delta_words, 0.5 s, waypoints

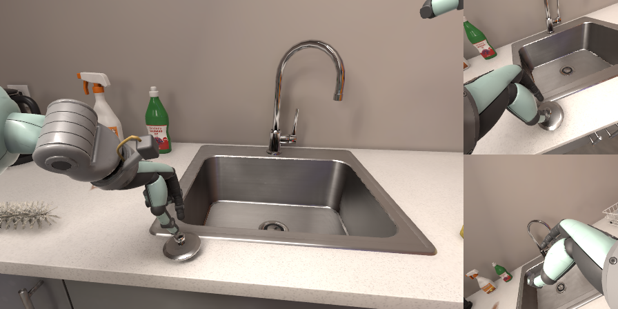R 192 -39 264, -71 37 60, 59 -14 79, 41, tips 15 8 125, 15 85 125, 6 44 74, -10 40 66. L -95 268 361, 30 95 -3, -10 0 -100, 12, tips 15 -27 124, 15 -64 125, 6 -45 63, -10 -42 56. Camera 1243, 0 38 93, 100 0 0

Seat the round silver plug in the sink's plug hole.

R left 78 down 76 away 28 tipnear 7 ccw 10 tipright 17 close 5t500503500i500497500m500500500r501500500 L left 85 up 53 away 16 ccw 6 tipright 9 open 25t500517500i500482500m500501511r500502510
